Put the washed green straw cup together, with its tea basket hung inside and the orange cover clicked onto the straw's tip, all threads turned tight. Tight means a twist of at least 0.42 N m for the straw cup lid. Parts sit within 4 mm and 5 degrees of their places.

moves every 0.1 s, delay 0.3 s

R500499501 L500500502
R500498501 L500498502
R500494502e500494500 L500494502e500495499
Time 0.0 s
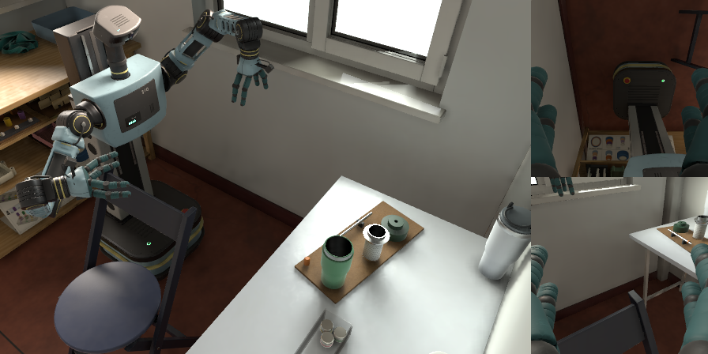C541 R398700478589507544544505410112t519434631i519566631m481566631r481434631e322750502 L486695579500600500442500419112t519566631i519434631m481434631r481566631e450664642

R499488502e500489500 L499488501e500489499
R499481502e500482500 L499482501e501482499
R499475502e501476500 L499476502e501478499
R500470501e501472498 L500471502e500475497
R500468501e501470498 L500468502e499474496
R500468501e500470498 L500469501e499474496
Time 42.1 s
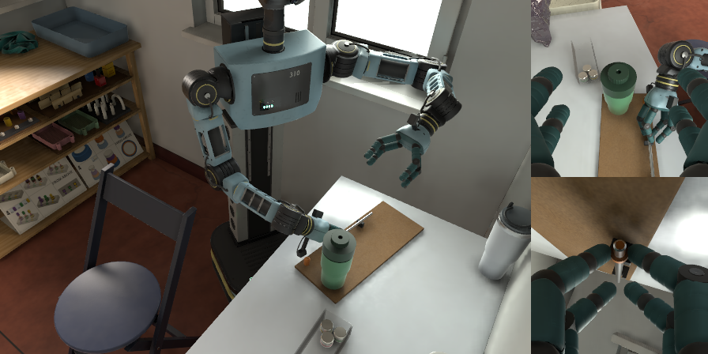C541 R552754470570564531438533571010t519487632i519513632m481509630r481492630e465728512 L575678459433549444436500577092t519554631i519446631m481446631r481554631e627669563

R497483502497500499500r500515491
R497470503493498497500e499500501
R497456503485494495500e498500500
R497442504476490493500e496499495
R497432503468487492500e494498488
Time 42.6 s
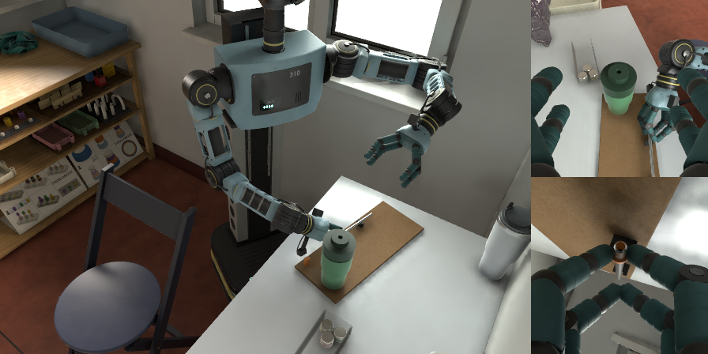C541 R552751470570565530438535571008t519488631i519513631m481506628r481496628e464728512 L575678459433549444436500577092t519554631i519446631m481446631r481554631e627669563

R497427503463485492500e495495479
R497425501460483493500e499490469
R498424498457481496500
R498423496455480499500e500473442
R498423494454479502500e496458428
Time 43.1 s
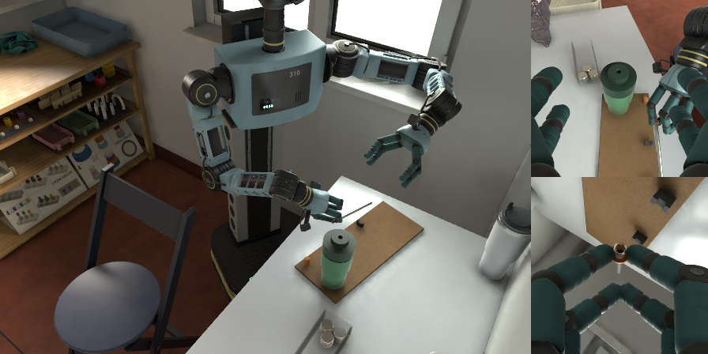C541 R551725471573567514434564540008t519488631i519513631m481506628r481495628e462727507 L575678459433549444436500577092t519554631i519446631m481446631r481554631e627669563

R497425493455478505500e497446426
R496427490456478508500e499433428
R494432482458479510500e495425436
R492441470461479513500e493428450 L499499501
R489452458464480514500
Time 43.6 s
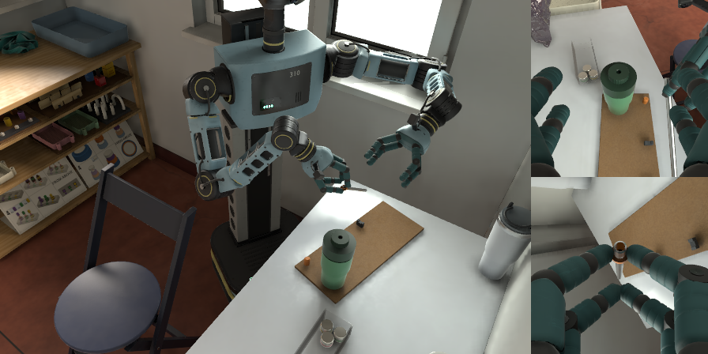C541 R550693468570570489430566472008t519488631i519513631m481506628r481495628e462709479 L575678459433549444436500577092t519554631i519446631m481446631r481554631e627669563

R488462450468481515500
R488474449473484514500
R489486453478487512500
R490495461484491509500
R492500472489494506500
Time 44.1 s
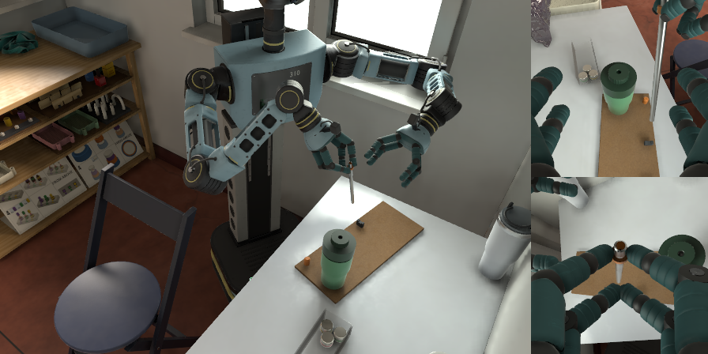C541 R547671452562573470437523426008t519488631i519513631m481506628r481495628e458684463 L575678459433549444436500577092t519554631i519446631m481446631r481554631e627669563

R494501483494497504500
hold
hold
R499499500499500500500
hold
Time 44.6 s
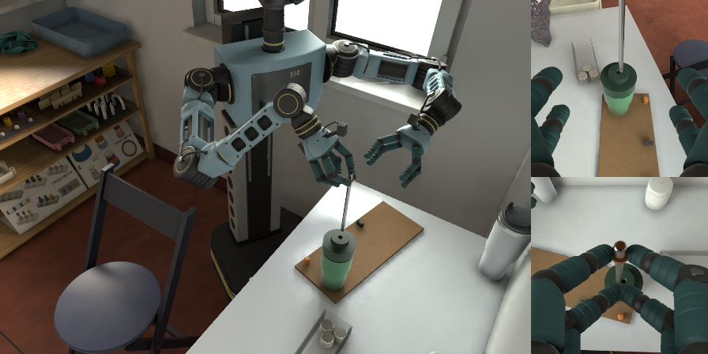C541 R543670438557573463444501417008t519488631i519513631m481506628r481495628e455680462 L575678459433549444436500577092t519554631i519446631m481446631r481554631e627669563

hold
R499500501
R500501501
R500503501499500500500
R500505501
R500507501498500501500
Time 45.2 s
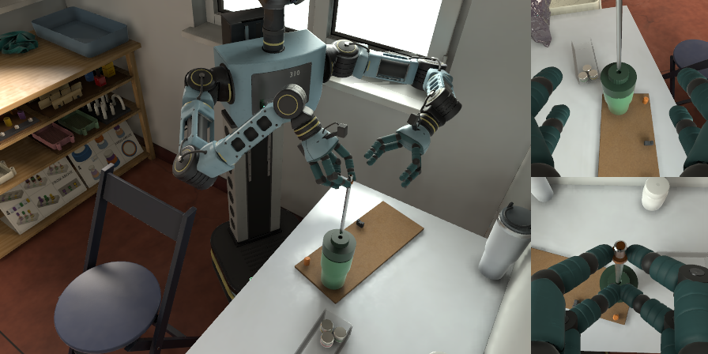C541 R543670438556573462445500417008t519488631i519513631m481506628r481495628e455680462 L575678459433549444436500577092t519554631i519446631m481446631r481554631e627669563

R500509501
R499512501
R499516501e497511503
R499525501e493518505
R499535501e490521507
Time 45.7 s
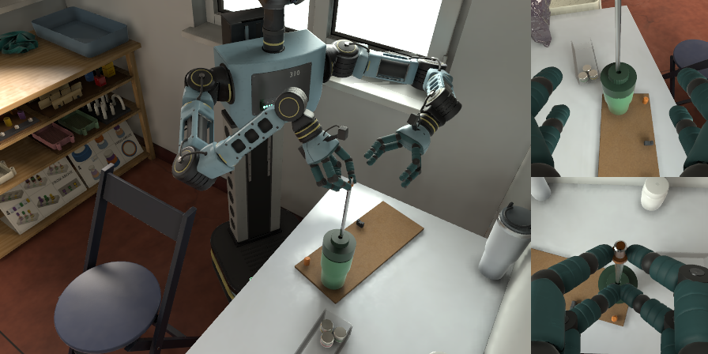C541 R544673438556573461445497417008t519488631i519513631m481506628r481495628e454681462 L575678459433549444436500577092t519554631i519446631m481446631r481554631e627669563

R499547501e485526510
R499554501e483528512
R498555501
R498550501
R498539501
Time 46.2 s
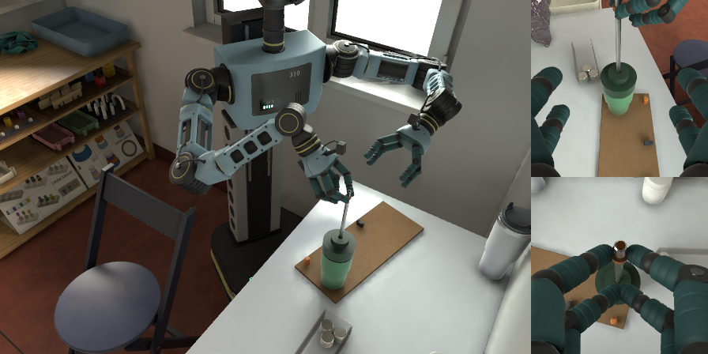C541 R544687438556573461445497417008t519488631i519513631m481506628r481495628e449690465 L575678459433549444436500577092t519554631i519446631m481446631r481554631e627669563

R499527502
R499515501t500515493i500476487
R499508501t500512495i500482491m500489494r500512494
Rt500504498i500494497m500496498r500504498
Rt500499500i500501500m500501500r500499500
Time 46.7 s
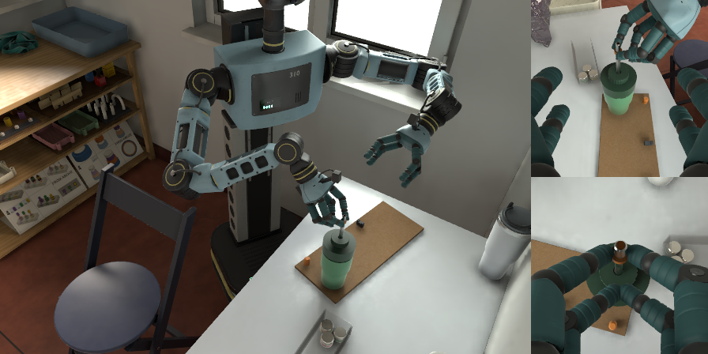C541 R544705438556573461445497417008t519488631i519513631m481506628r481495628e444697469 L575678459433549444436500577092t519554631i519446631m481446631r481554631e627669563

Rt500497500i500503500m500503500r500497500
Rt500495500i500504500m500505500r500495500
Rt500488500i500511500m500512501r500486501
Rt500490500i500508500m500512502r500486502
Rt500494500m500511502r500488502
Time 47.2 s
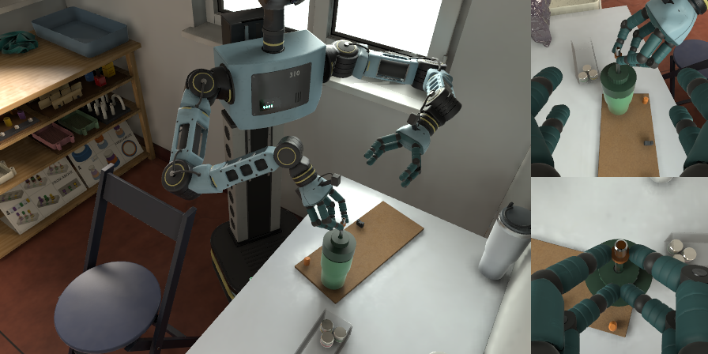C541 R544706438556573461445497417014t519486631i519516631m481509628r481493629e444697469 L575678459433549444436500577092t519554631i519446631m481446631r481554631e627669563

Ri500501500r500493501
Rm500504501
hold
hold
R494498504
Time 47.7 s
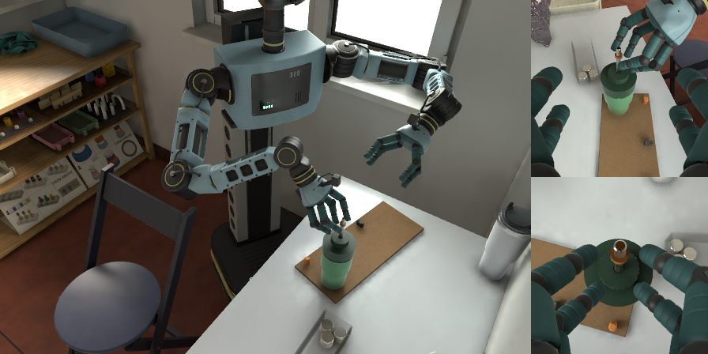C541 R544706438556573461445497417032t519476631i519524631m481522630r481478631e444697469 L575678459433549444436500577092t519554631i519446631m481446631r481554631e627669563

R488496508
R479496514
R473499519500499499500
R473513520500497498500
R476530518499495498500
R482549514499493497500e463515526
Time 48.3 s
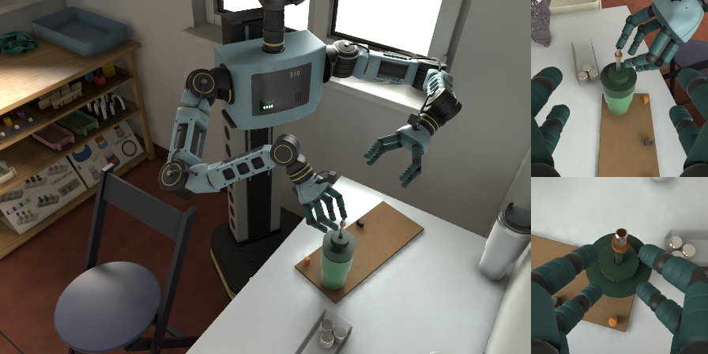C541 R540705441556573460445497417031t519476631i519523631m481523631r481477631e438697471 L575678459433549444436500577092t519554631i519446631m481446631r481554631e627669563

R487561512499492496500
R490566510499491495500
R491567510499491495500
R492563508499492495500
R494556506499493496500
